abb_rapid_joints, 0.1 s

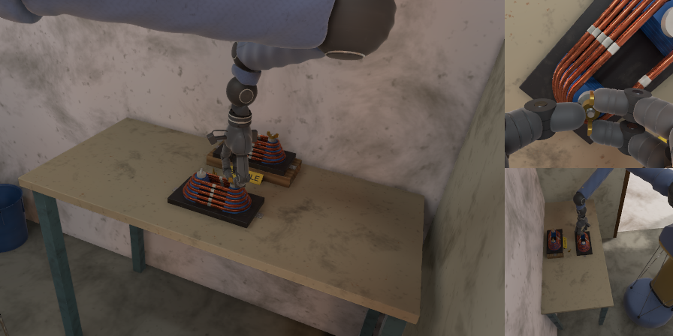R joints 67 85 -90 109 -68 -10 91, 513 -644 94, 0 -1 -100, 93 37 0, 3, tips 0 -15 158, 15 11 160, -15 11 160. Torso joints 847. Base. Camera -435 -689 702, 86 0 -51, 5 -99 9
MoveAbsJ [66.7,85.1,-90.5,109.4,-68.3,-10.2,91.0], vmax, fine, tool0;
g_MoveTo 3.3;
Set_thumb [0.0,-14.6,158.0];
Set_index [15.2,11.1,160.0];
Set_middle [-15.2,11.2,159.8];
Set_torso [847.3];
Set_base [0.0,0.0,0.0];

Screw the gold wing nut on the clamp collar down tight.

MoveAbsJ [65.2,85.4,-89.2,109.9,-67.6,-10.5,113.4], vmax, fine, tool0;
g_MoveTo 0.0;
Set_thumb [0.0,1.2,148.5];
Set_index [15.2,-2.1,151.4];
Set_middle [-15.2,-1.8,151.9];
